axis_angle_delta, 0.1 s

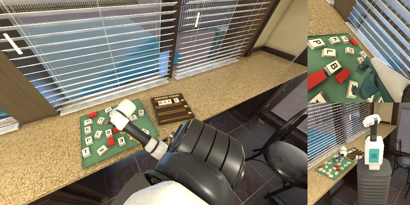R 451 -309 63, 0 -1 -100, 98 -19 0, 43, tips 15 18 124, 23 75 125, 6 76 125, -10 40 66, -22 39 59. Base. Head -56 46. Camera 36 -71 677, 39 -58 -72, -83 -56 0

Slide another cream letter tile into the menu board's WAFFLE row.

position: 2.9 5.8 -0.2; rotation: 0.02 0.01 1.00 18.2; gripper: 4.3; thumb: 0.0 0.0 0.0; ring: 0.0 0.0 -0.1; little: 0.0 0.0 0.0
base: 0.0 0.0 0.0
head: 0.1 0.0
